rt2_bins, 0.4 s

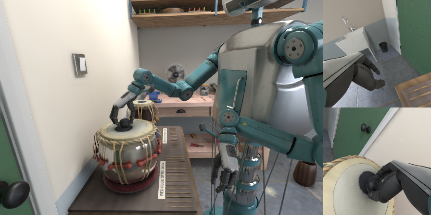R 580 -25 279, 1 1 -100, 92 38 1, 41, tips 13 17 124, 21 74 125, 3 73 125. L 269 238 140, 34 0 -94, 0 -100 0, 11, tips 15 -29 125, 15 -65 126, 6 -44 74. Base. Camera 482 638 526, -10 -96 -27, -99 11 -3

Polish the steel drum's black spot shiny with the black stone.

0 114 167 129 128 128 128 185 128 128 128 128 128 128 128 128 128 128 128 128 128 128 128 228 128 128 128 128 128 128 128 128 128 128 128 128
